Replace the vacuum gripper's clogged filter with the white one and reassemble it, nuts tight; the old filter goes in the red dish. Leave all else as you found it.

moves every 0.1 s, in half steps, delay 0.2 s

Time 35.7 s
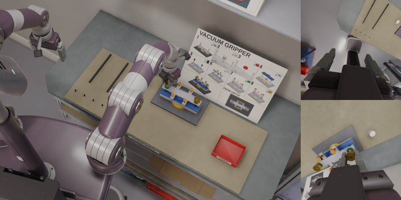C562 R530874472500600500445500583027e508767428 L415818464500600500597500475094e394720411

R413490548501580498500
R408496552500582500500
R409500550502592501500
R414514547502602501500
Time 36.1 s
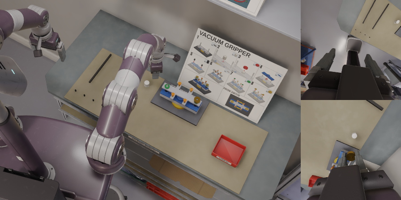C562 R510871484501600500516500599027e497767433 L415818464500600500597500475094e394720411

R422532543502608501500
R441556532502610501500
R461578520503610500500
R480590509503602500500e493584515
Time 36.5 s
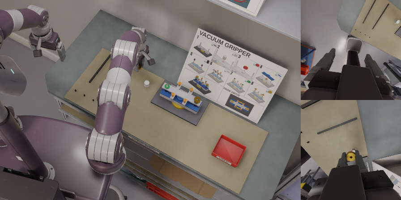C562 R495881493500600499584500555027e487778439 L415818464500600500597500475094e393720411

R494590501503590500500e500584510 Le500502503
R500578497503572500500e502576501 Le499500504
R502560497503554500500e501564498 Le503500505
R502538497503530500500
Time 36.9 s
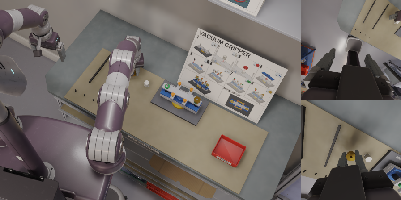C562 R493898494500600499600500500027e486796441 L415818464500600500597500475094e393720411

R502518497502510501500
R501506496500502500500
hold
hold
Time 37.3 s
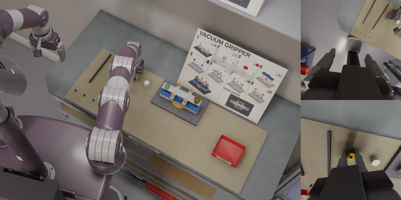C562 R493903494500600500599500486027e486802440 L415818464500600500597500475094e393719411

R500502497500500500514
hold
hold
hold
